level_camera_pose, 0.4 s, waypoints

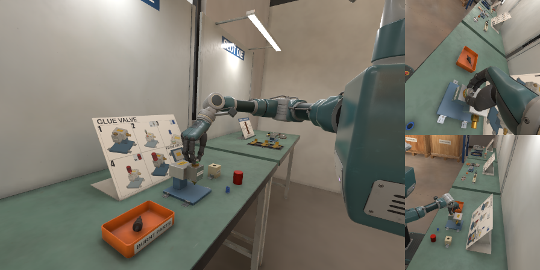R -16 200 619, 0 100 0, -66 0 -75, 16, tips 15 30 124, 24 61 125, 6 60 125, -10 43 56, -22 42 51. Base. Camera 339, 1 18 98, 100 -5 0
R496550405500600500434500425016t500500500i500500500m500500500r500500500l500500500 B500500500

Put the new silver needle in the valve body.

R496550405500600500434500425019t500498500i500501500m500501500
